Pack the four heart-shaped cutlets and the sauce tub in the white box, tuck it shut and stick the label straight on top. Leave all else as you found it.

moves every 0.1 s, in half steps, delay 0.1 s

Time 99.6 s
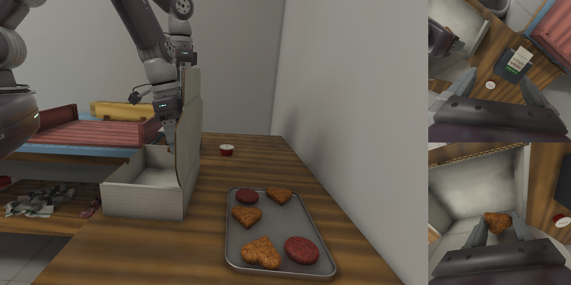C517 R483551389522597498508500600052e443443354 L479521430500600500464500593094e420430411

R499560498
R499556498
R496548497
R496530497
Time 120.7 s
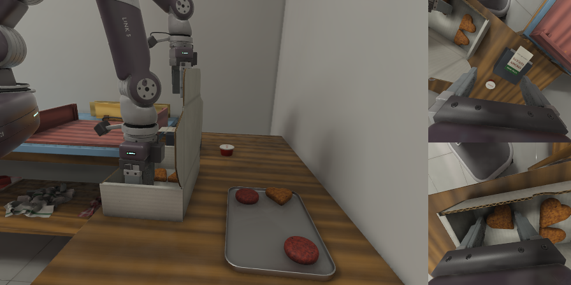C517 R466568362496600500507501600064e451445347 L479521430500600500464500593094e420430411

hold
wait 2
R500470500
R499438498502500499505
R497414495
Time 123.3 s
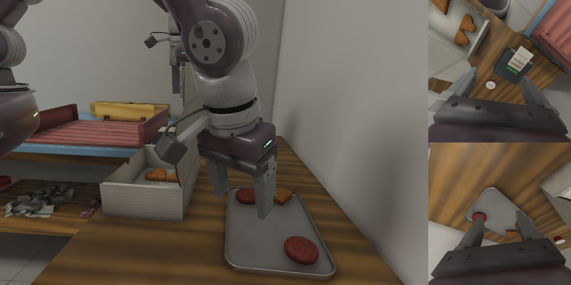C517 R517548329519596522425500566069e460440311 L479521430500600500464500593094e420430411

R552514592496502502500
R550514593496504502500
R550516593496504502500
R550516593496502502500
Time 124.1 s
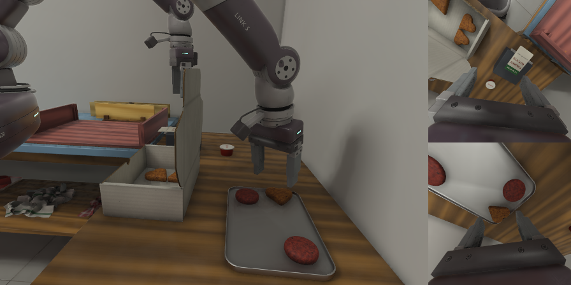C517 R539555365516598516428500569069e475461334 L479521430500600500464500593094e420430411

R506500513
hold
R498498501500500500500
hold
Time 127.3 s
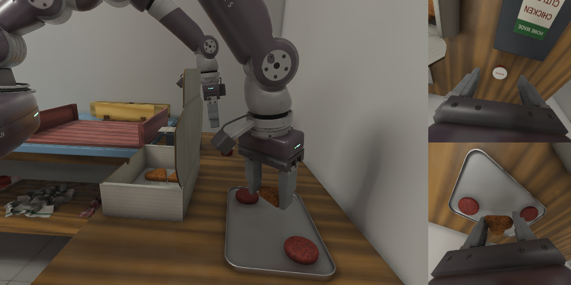C517 R528554339515598514433500574055e471451323 L507546438516599499497501600082e439453418

R431476414497508504500 L545540514504516489500
R420478424496512504500 L524520508503508492497
R411480432495516507500 L508506503
R402480446495520509500 L501500502501502497497
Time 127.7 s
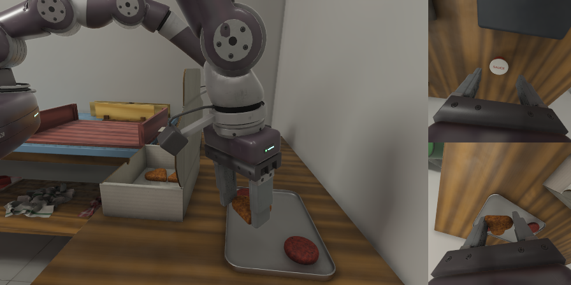C517 R513549322514598511439500579055e462440314 L516553440522598499507500600076e444465421

R396482456494524510500
R392484466494524510500 L500498500500500500497
R392484475495524512500
R389486488495526512500 L497498499499500498497
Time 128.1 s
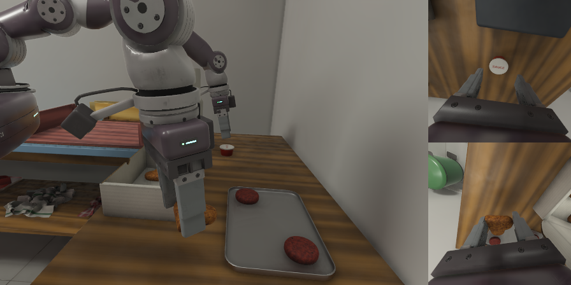C517 R491546314509599506453499588055e450431310 L516554440522598498507500600070e444466421

R394488501495530512500
R415492531495532507500
R442498562496532502500
R476504588499530498500
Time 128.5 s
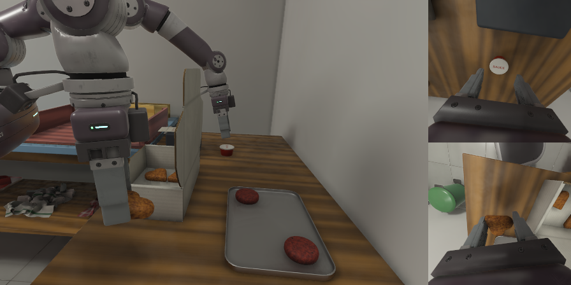C517 R472544318505600500473501596055e439425312 L516554440523597498507500600067e444466421

R505506600502526495500
R523508605504524494500
R530508606504522494500e526520561 Le500504500
R532510605504520494500
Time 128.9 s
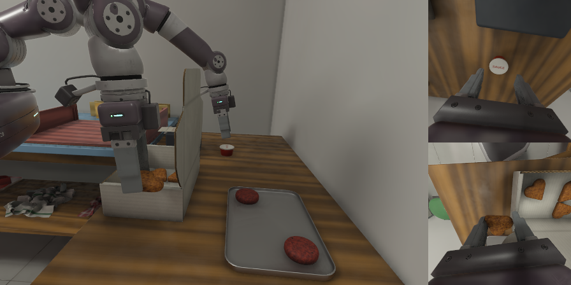C517 R474546338509600499492502600055e439427322 L516554440523597498507500600067e444466421

R530510601503520492500
R523506582504516494500
R516504559503510496500
R509502531503506496500
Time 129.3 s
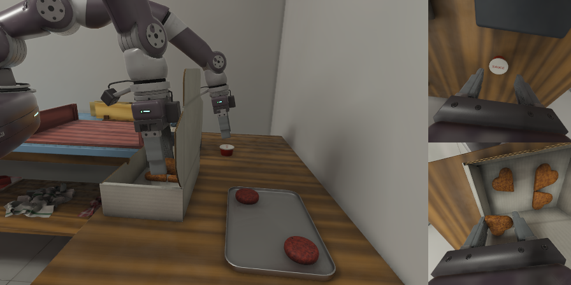C517 R480547357513599498505501600055e442432335 L516554440523597498507500600067e444466421

R504500513
hold
hold
hold
hold
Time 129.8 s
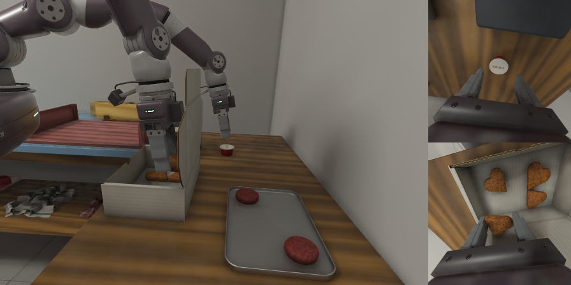C517 R481548360514599499507500600055e443434337 L516554440523597498507500600067e444466421

hold
L497496499
L496496497
hold
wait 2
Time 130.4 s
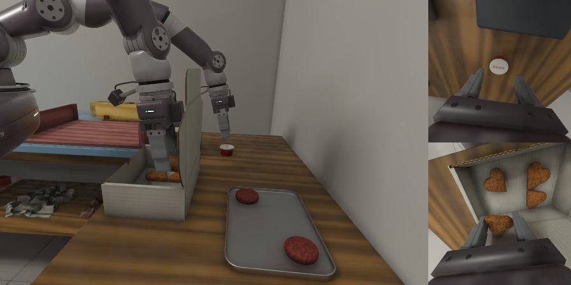C517 R481548360514599499507500600055e443434337 L516554440523597498507500600067e444465421

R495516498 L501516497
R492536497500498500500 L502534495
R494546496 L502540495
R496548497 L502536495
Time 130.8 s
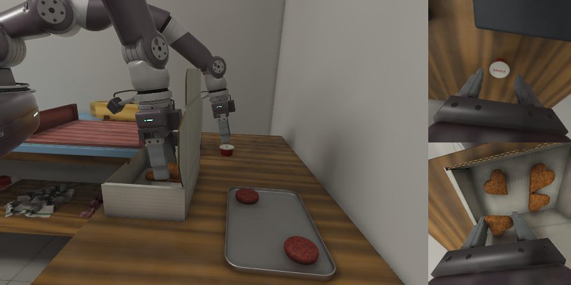C517 R480553360514599499506500600055e444436338 L516558440523597498507500600067e445468421

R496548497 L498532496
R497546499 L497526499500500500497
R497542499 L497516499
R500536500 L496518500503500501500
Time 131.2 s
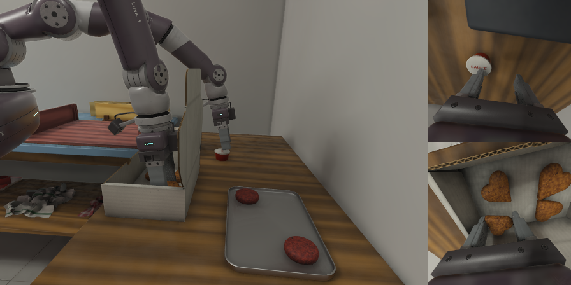C517 R480563360514599499506500600055e449443342 L517563439523597497507501600064e446473421

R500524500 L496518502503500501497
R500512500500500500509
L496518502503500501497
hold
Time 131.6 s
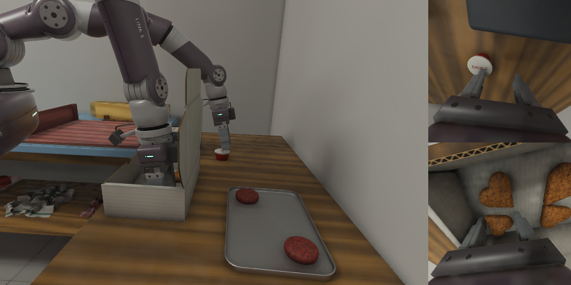C517 R480568360514599499506500600064e451448344 L517563439523597496507502600059e446474422

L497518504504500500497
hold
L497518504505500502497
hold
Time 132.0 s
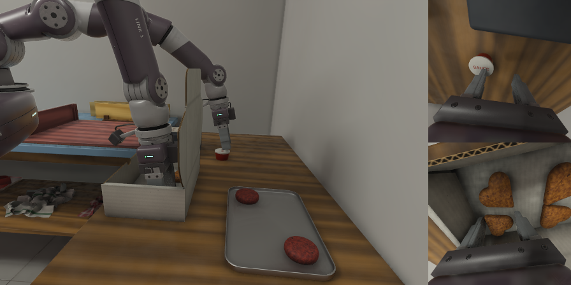C517 R480568360514599499506500600064e451448344 L517563439523597496507502600053e446474422

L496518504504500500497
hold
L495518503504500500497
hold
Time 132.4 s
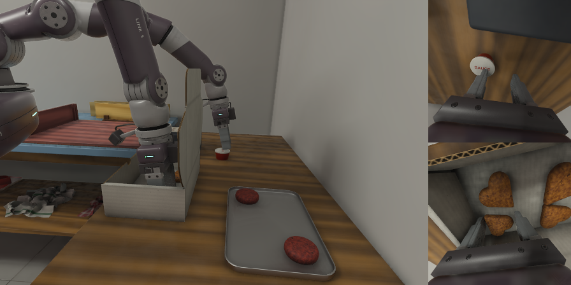C517 R480568360514599499506500600064e451448344 L517563439523597497507502600048e446474421

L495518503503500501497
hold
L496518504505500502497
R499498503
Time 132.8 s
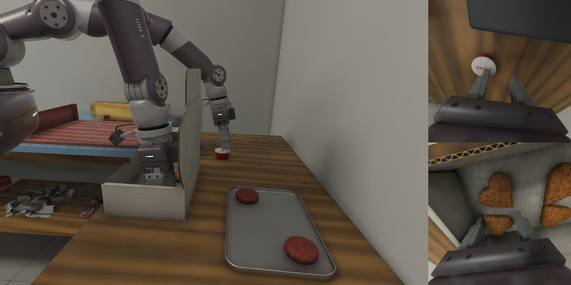C517 R480568360514599499506500600064e451448344 L517563439523597497507502600043e446473422

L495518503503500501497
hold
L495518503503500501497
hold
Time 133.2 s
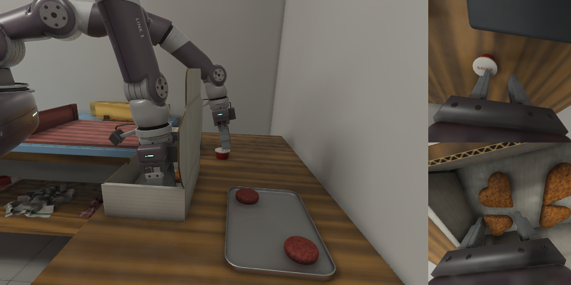C517 R480568360514599499506500600064e450448344 L517563439523597497507502600038e446473421

hold
R500470500 L495500503504500500504
R500438500 L494484501504500503529
R498412496 L492466488503500505500
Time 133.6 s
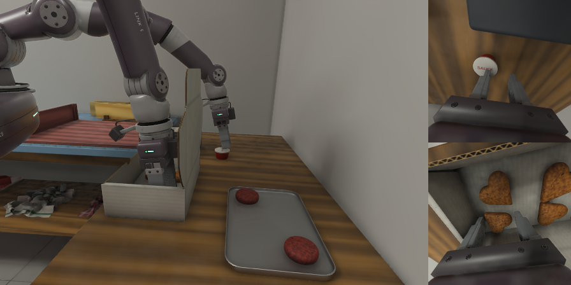C517 R480564360514599499506500600064e450446343 L516563439522597497507501600055e446473421

R493402486500504500500 L488456475504500509500
R485422456502516504500 L481470465503498510500
R479450426502530508497 L480488463501498511500
R478464410502536508500 L486498476
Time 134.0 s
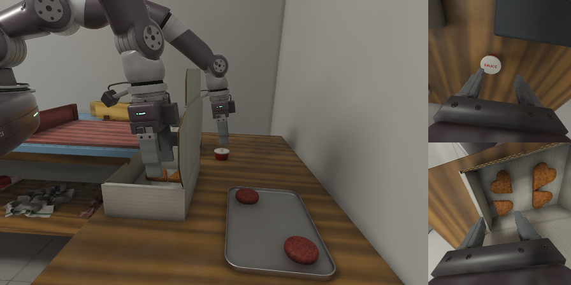C517 R478547354512599499514499599064e442432335 L513557434516599499506500600067e445467418

R478466406502538508497 L494498487
R479466412502538508500
R482466422502536508497 L496498497
R485468429502536508500
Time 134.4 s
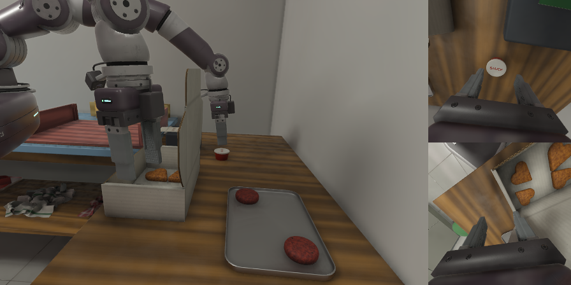C517 R474540335506600499540498591055e437425322 L512557431514599499506500600067e445466416

R486470436500536509500
R490474449499528507500
R493480463500520504500
R494488479499512503500
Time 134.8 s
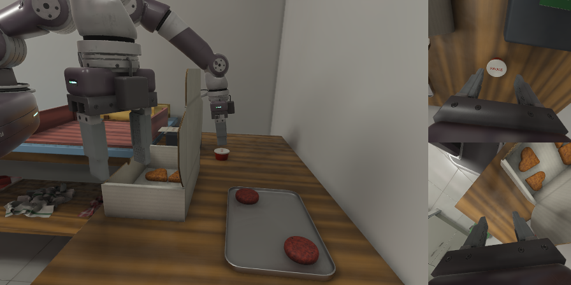C517 R472534323501600500560499580055e432421314 L512557431514599499506500600067e445466416

R496494488498506501500
hold
hold
hold
L496516493
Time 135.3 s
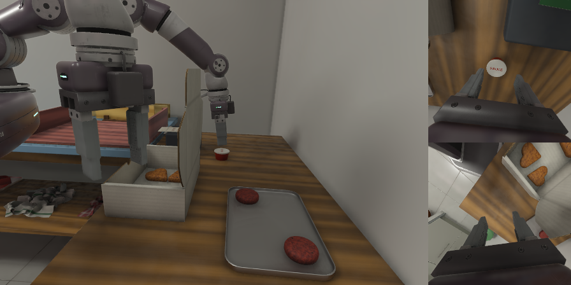C517 R471533321500600500563500577055e430420313 L512557431514599499506500600067e445466416

L496534487
L496542488
L497536495500500500497
L499522498500500500496
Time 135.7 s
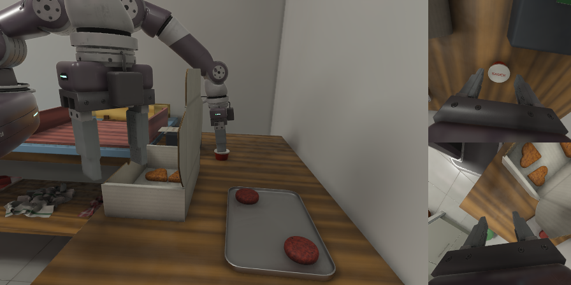C517 R471533321500600500563500577055e430421313 L512563429514599499506500600067e447469415

L500508500
L497502499500500500497
L497498499
L498498501500500500497
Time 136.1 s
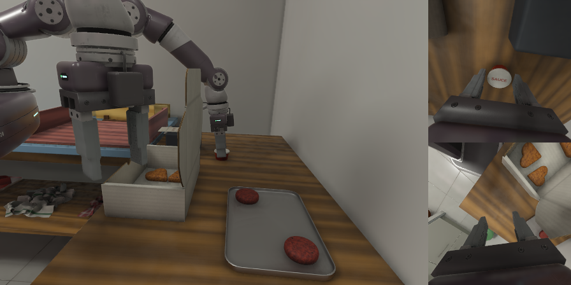C517 R471533321500600500563500577055e430420313 L512566429514599499506500600060e447471415

hold
L497498499500500500497
hold
L497498499502500499497
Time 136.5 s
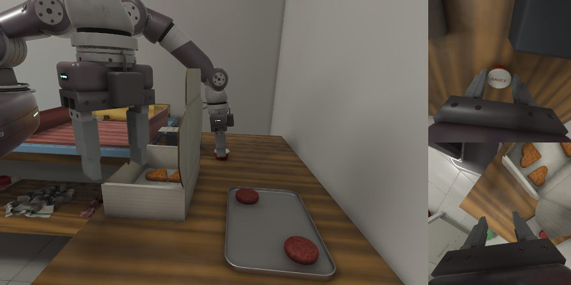C517 R471533321500600500563500577055e430421313 L512566429513599499506500600054e447471415

hold
L500498500500500500497
hold
L498498501
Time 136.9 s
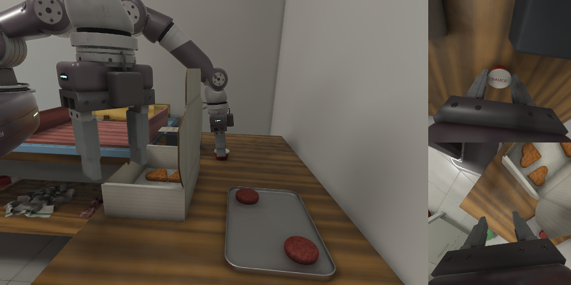C517 R471533321500600500563500577055e430421313 L512566429514599500506500600049e447471415

hold
hold
hold
L496498502
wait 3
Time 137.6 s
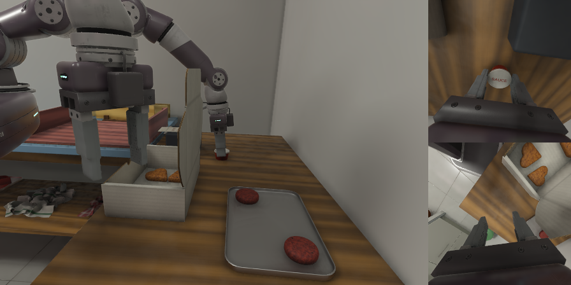C517 R471533321500600500563500577055e430421313 L512566429514599499506500600049e447471415

L498470501
L500440504
L502416517499496498500
L496406529500492500500
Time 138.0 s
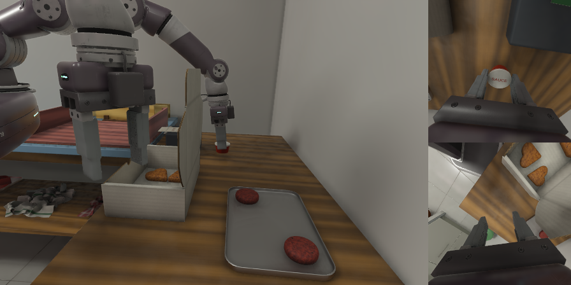C517 R471533321500600500563500577055e430421313 L512558430514599499506500600049e446467415

L468412525500486500500
L434430515500482500500
L406454499500482500500
L394474483501482502500
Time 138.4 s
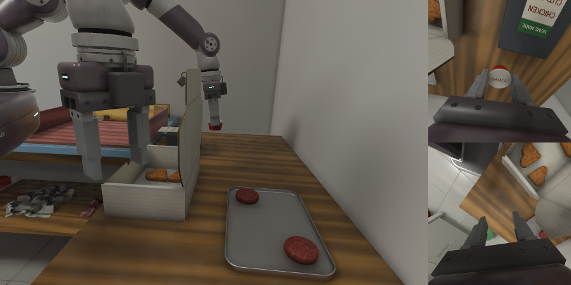C517 R471533321500600500563500577055e430421313 L503542435515599501495500600049e439452416

L396490460499480503500
L407498439499482503500
L428502417499490503500
L447504401
